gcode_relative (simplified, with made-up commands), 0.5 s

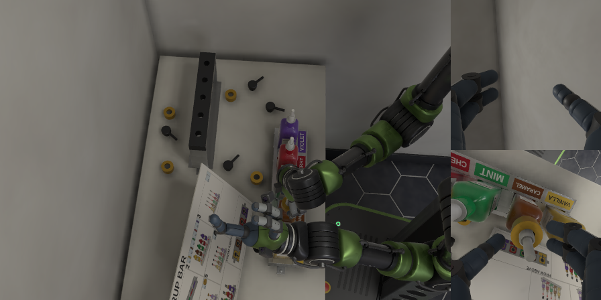R 378 97 211, -6 6 -100, -61 79 8, 48, tips 0 -33 146, 12 32 147, -12 31 146. L 462 324 691, 45 12 88, 85 23 -47, 63, tips 0 41 146, 12 -40 147, -12 -40 146. Base. Camera 393 579 1548, 13 -39 -91, -96 -29 -1

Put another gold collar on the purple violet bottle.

T1 G91 G1 X18.1 Y-18.8 Z93.9 A3.7 B-11.8 C12.3 S47.2
